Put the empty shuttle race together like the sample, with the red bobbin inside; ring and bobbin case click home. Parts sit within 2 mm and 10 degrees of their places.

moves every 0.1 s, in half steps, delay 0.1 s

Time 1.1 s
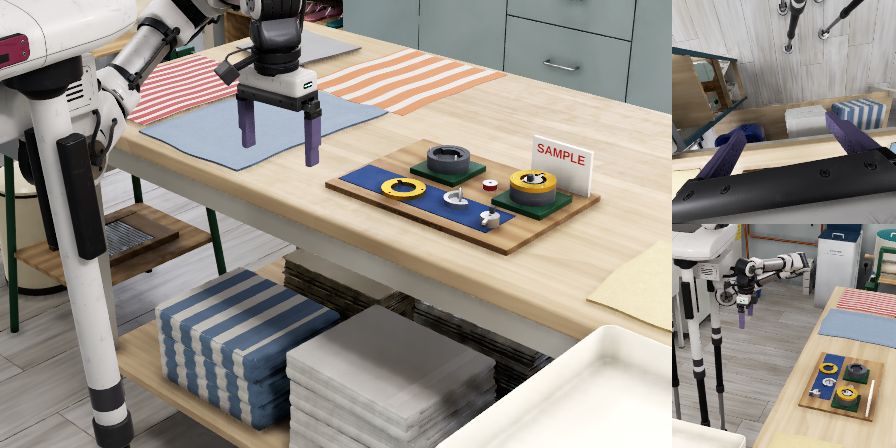C525 R479650630500600500421500561110e440612708

hold
B504499500
B515496500
B530491500
B545487500
B555484500
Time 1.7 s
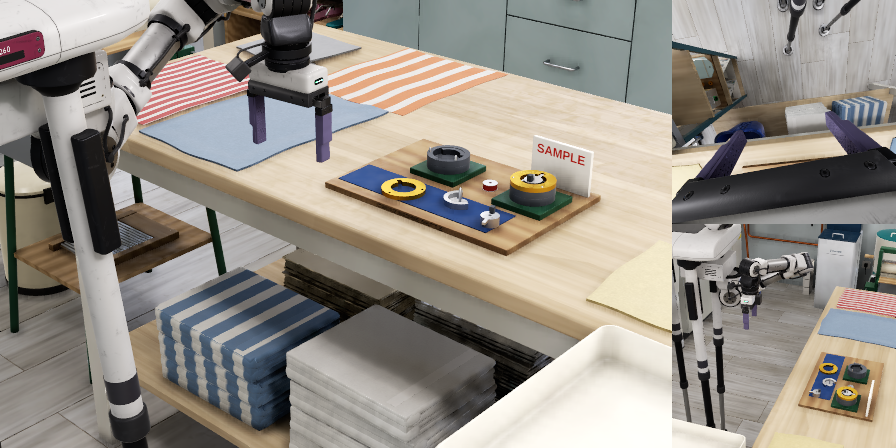C525 R487650636501600500421500561110e449612714

B560483500
B560482500
B556484499
B548486499
B535490500
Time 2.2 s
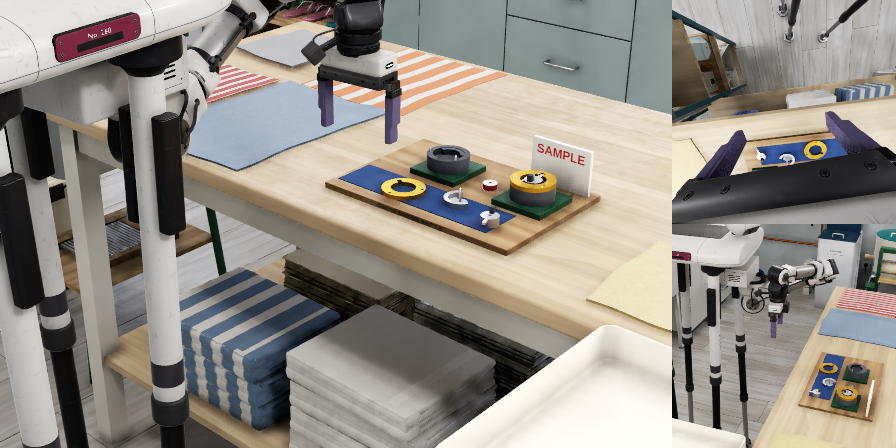C525 R512650653500600500421500561110e473612731

B520494500
hold
hold
hold
hold
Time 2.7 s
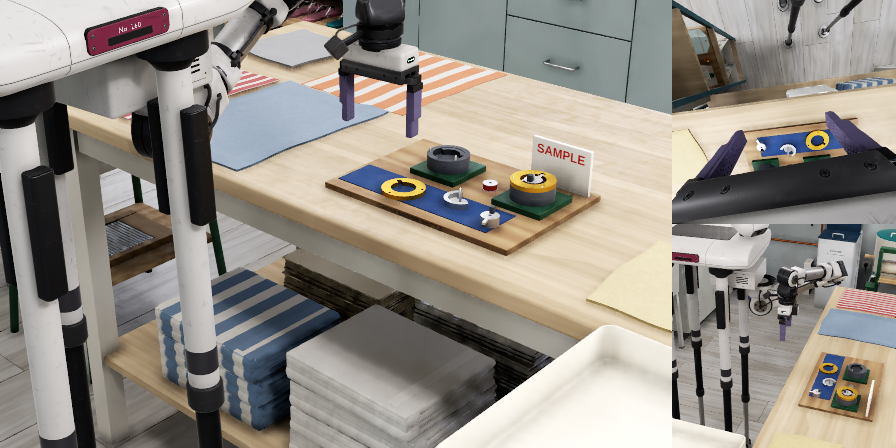C525 R516650656500600500421500561110e477612734

hold
hold
hold
R510508510500504500460
R525518523500508500460
R545532540500516500460
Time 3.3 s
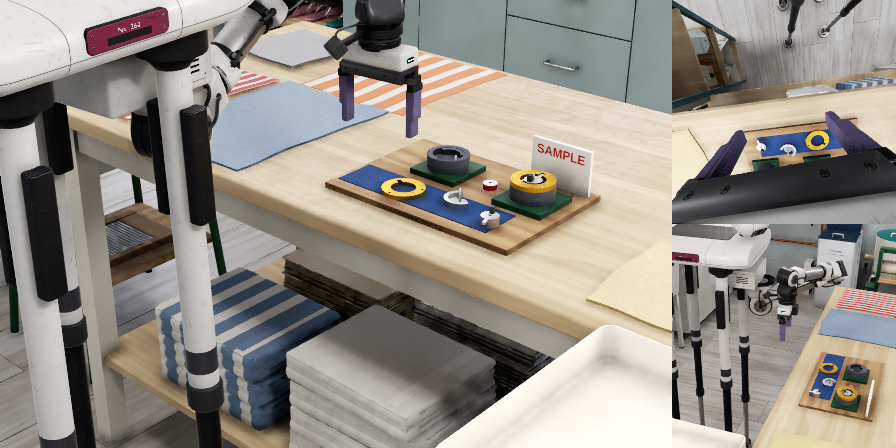C525 R517651657500600500422500563110e478614735

R560542554500524500500
R573552566500532500500
R578558572500538500460e500542517
R583560576501542498473e495528514
R582558577501542498500e500530510
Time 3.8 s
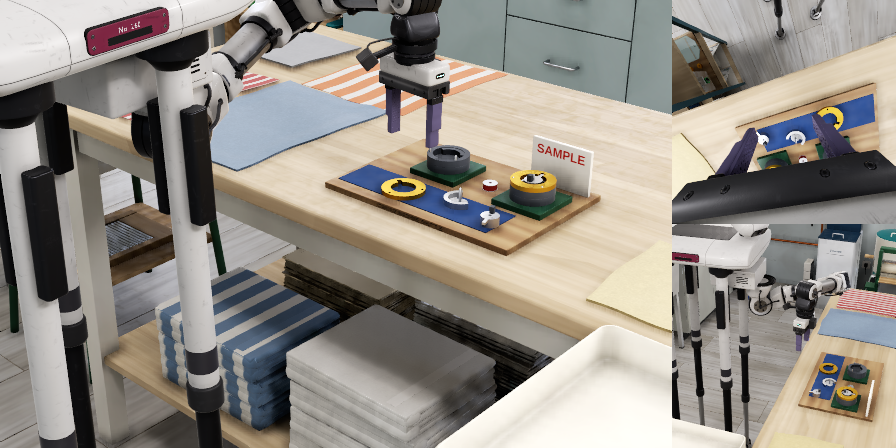C525 R534663672499600499440500580070e479625740

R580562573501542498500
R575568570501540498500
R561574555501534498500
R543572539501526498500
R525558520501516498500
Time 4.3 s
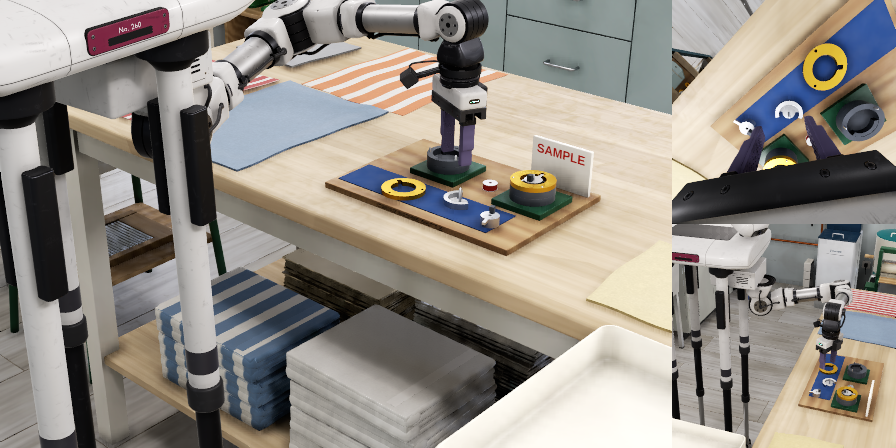C525 R551679688500600499469501595056e481637741

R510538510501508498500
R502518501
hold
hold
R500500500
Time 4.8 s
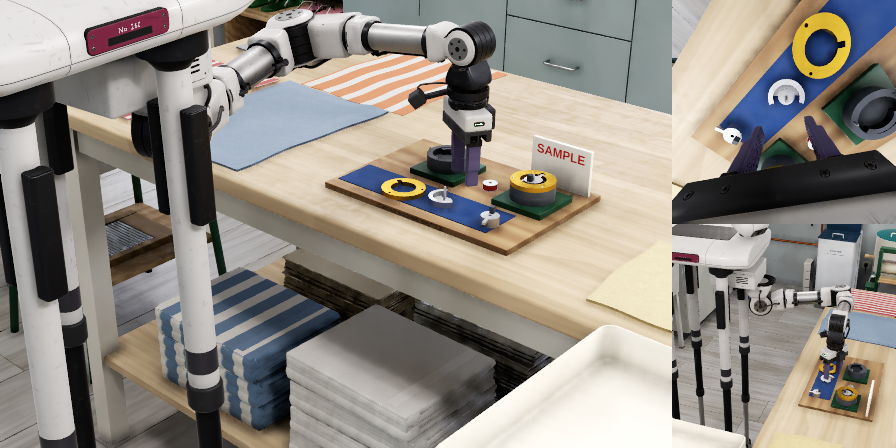C525 R553686690500600500474500597056e482640742

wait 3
R482502501
R462504504
R455506507
R462504504
R479502502500500503500
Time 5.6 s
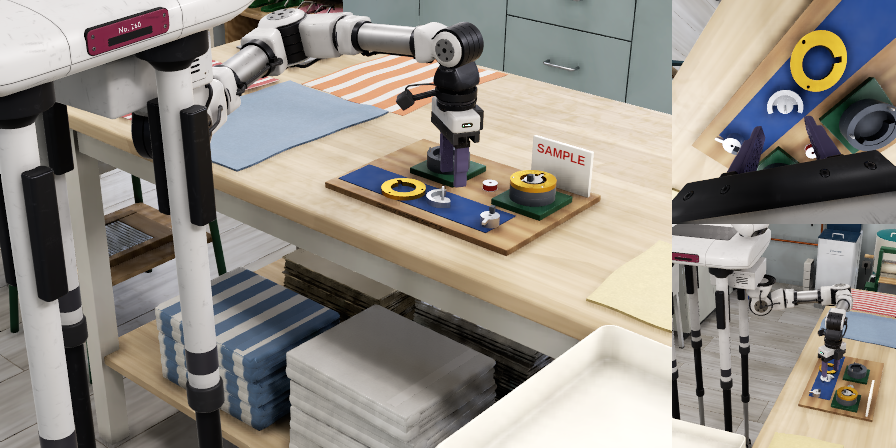C525 R547687690501600500474500597056e476640745

hold
hold
hold
hold
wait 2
R497512500500500500464
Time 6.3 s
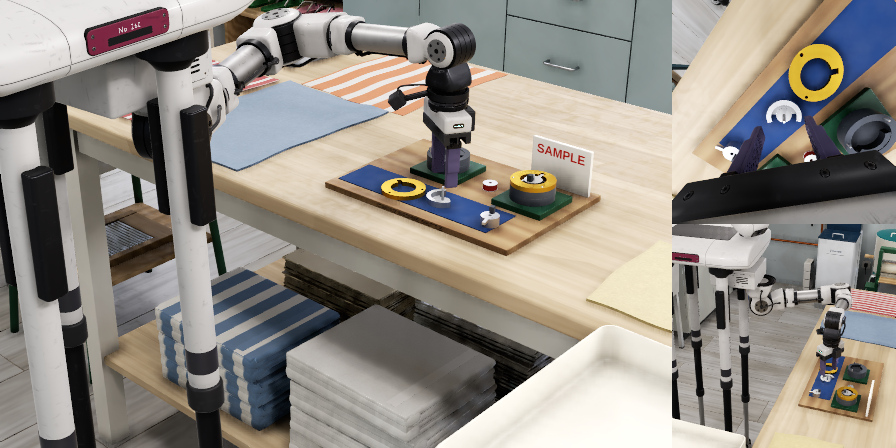C525 R545687690499600500474500597056e476640745

R497524500
R497532500
R500528500
R500522500
R500514500
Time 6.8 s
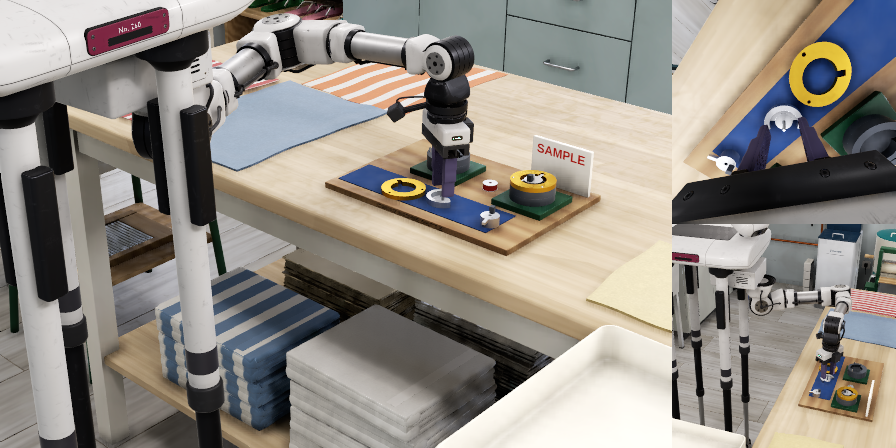C525 R545693690499600500474500597025e475643746

hold
hold
hold
R502500501500500500480
hold
R500500500
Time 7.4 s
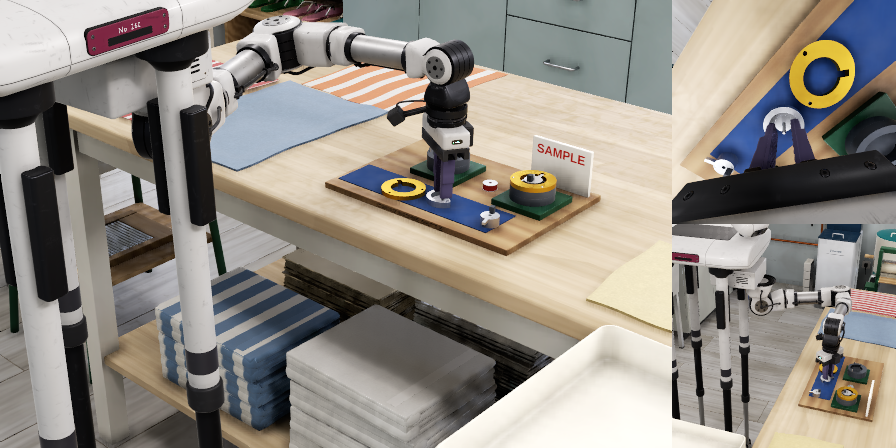C525 R545694691500600500474500597020e475644746

hold
hold
hold
R502490501500498500500
R500470503500494500500
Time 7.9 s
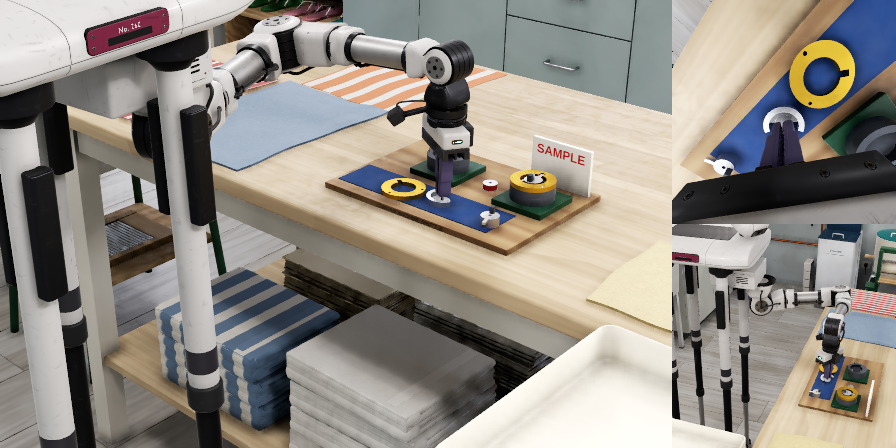C525 R545694691499600500474500597004e475644746

R504448518500480500500
R510432547500462500500
R517434582501442498500
R521450610501428498500
R523474618500426500500
